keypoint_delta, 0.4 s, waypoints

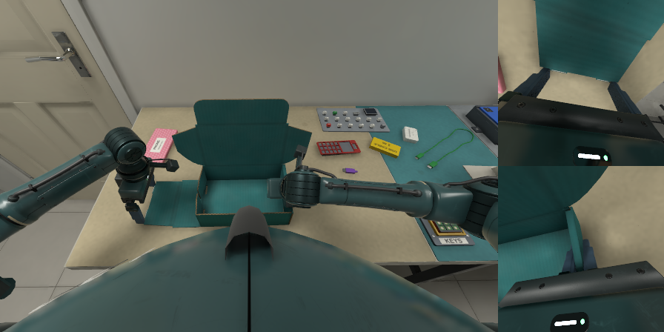R 100 512 322, -1 84 54, 100 -1 2, 9. L -289 521 286, -16 98 -7, 6 -6 -100, 110. Base. Head 0 52. Camera 538, 0 79 62, 100 0 0

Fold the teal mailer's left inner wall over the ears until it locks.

R500509500504502498495502498 L501486504505498499514505490 B500500500 E500500
